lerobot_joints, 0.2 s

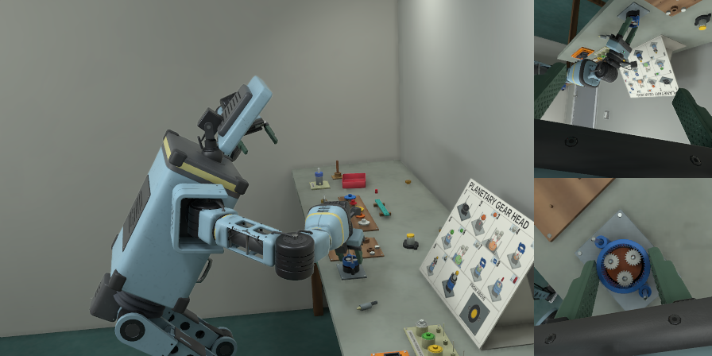R joints 113 62 -84 120 -99 63 9, 510 -214 847, 30 36 -89, 76 -65 -1, 51. L joints 117 58 -26 136 119 -81 13, 325 152 1154, 29 -73 -62, 95 29 12, 110. Torso joints 327. Base. Camera -54 -1865 1645, 18 94 -29, 97 -22 -8
{"right_j1.pos": 112.6, "right_j2.pos": 61.9, "right_j3.pos": -83.5, "right_j4.pos": 119.7, "right_j5.pos": -98.9, "right_j6.pos": 63.0, "right_j7.pos": 9.0, "right_grip.pos": 46, "left_j1.pos": 117.2, "left_j2.pos": 58.2, "left_j3.pos": -25.5, "left_j4.pos": 136.3, "left_j5.pos": 118.6, "left_j6.pos": -81.3, "left_j7.pos": 12.6, "left_grip.pos": 100, "t1.pos": 327.4, "forward.pos": 0.0, "left.pos": 0.0, "turn_left.pos": 0.0}

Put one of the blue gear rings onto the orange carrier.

{"right_j1.pos": 112.2, "right_j2.pos": 61.8, "right_j3.pos": -83.7, "right_j4.pos": 119.6, "right_j5.pos": -99.4, "right_j6.pos": 62.6, "right_j7.pos": 9.0, "right_grip.pos": 37, "left_j1.pos": 117.2, "left_j2.pos": 58.2, "left_j3.pos": -25.5, "left_j4.pos": 136.3, "left_j5.pos": 118.6, "left_j6.pos": -81.3, "left_j7.pos": 12.6, "left_grip.pos": 100, "t1.pos": 327.4, "forward.pos": 0.0, "left.pos": 0.0, "turn_left.pos": 0.0}
